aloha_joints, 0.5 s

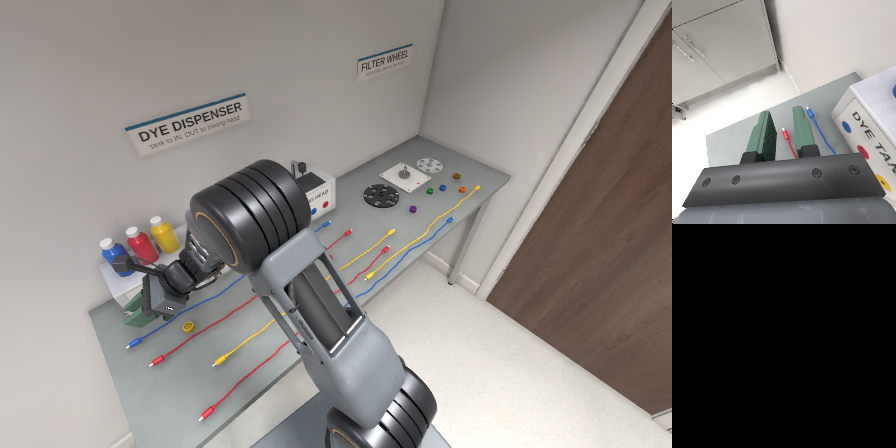R joints -13 32 112 89 51 42, 507 252 179, 18 84 -51, 98 -20 2, 24. Torso joints 515. Base. Camera 6 117 747, 57 -43 -70, -60 -80 0
[-0.224, 0.558, 1.954, 1.562, 0.895, 0.726, 0.25, 0.515, 0.000, 0.000, 0.000]

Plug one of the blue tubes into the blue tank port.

[-0.199, 0.943, 1.649, 1.602, 0.904, 0.647, 0.25, 0.515, 0.000, 0.000, 0.000]
